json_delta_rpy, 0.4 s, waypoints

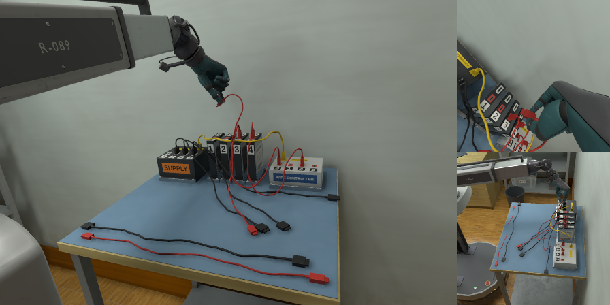R 795 -5 279, -5 -38 -92, 100 -7 -2, 0, tips 13 38 122, 16 64 122, 7 32 70, -8 29 64, -17 31 57. Base. Camera 1 -329 386, 88 35 -31, 34 -94 -9

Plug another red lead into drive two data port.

{"arm": {"position": {"x": 22.2, "y": -2.7, "z": -60.0}, "rotation": {"roll": -17.6, "pitch": 0.9, "yaw": -0.2}, "thumb": {"thumb_x": 2.0, "thumb_y": 16.0, "thumb_z": -7.0}, "index": {"index_x": 2.5, "index_y": -16.7, "index_z": -4.8}, "middle": {"middle_x": -0.1, "middle_y": 0.1, "middle_z": 0.3}, "ring": {"ring_x": -0.6, "ring_y": 0.2, "ring_z": -1.2}, "little": {"little_x": 0.9, "little_y": 0.0, "little_z": 0.5}}, "base": {"forward": -0.1, "left": 0.0, "turn_left": 0.0}}
